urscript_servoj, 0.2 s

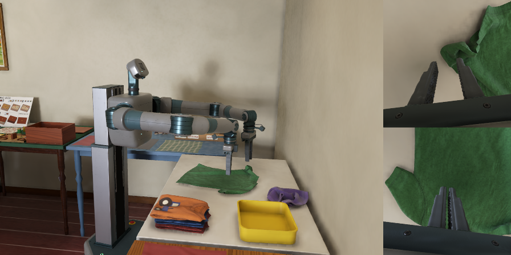R joints 94 22 -100 87 -86 81 -114, 658 -83 851, 0 0 -100, 2 100 0, 5. L joints 85 25 -83 74 83 -91 37, 735 159 864, 4 -1 -100, -20 -98 0, 37. Torso joints 624. Base. Camera 941 -1720 1472, -28 93 -22, 96 29 2
servoj([1.6411, 0.3795, -1.7526, 1.5168, -1.5036, 1.4209, -1.9974]) # right
rq_move(245) # right
servoj([1.4901, 0.4333, -1.4557, 1.2834, 1.4496, -1.5924, 0.6415]) # left
rq_move(181) # left
set_torso([0.624])
set_base([0.000, 0.000, 0.0000])

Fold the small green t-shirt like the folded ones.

servoj([1.6158, 0.3450, -1.7589, 1.4824, -1.5179, 1.4058, -2.0045]) # right
servoj([1.4773, 0.4062, -1.4539, 1.2326, 1.4465, -1.6027, 0.7604]) # left
rq_move(185) # left
set_base([0.000, 0.000, -0.0002])
